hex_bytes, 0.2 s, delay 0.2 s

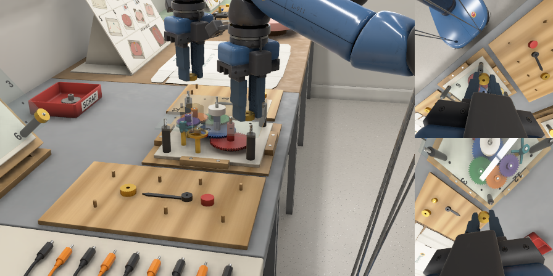R -40 328 1085, 0 100 0, -79 0 -62, 24. L 65 331 861, -1 100 0, -88 -1 -48, 23. Base. Camera 440, -1 40 91, 100 1 0

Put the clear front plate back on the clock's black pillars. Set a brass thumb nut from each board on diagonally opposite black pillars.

82487E8228037FB50DFFF8057FE802800800800FF9800800800
